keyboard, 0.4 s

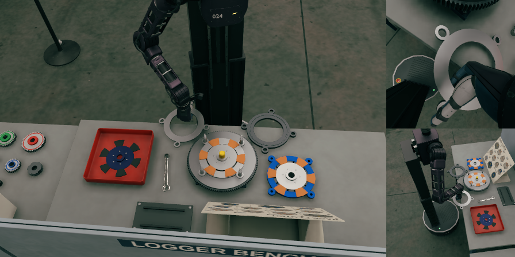R -106 1314 1022, 19 73 65, -15 68 -72, 42, tips 13 -20 99, 17 32 98, 4 36 97, -10 38 96, -17 32 46. Base. Camera 2170, -6 81 58, 100 7 0

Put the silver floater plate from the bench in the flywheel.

> z8 index 1 17 4 middle 0 -3 -2 ring 3 -3 0
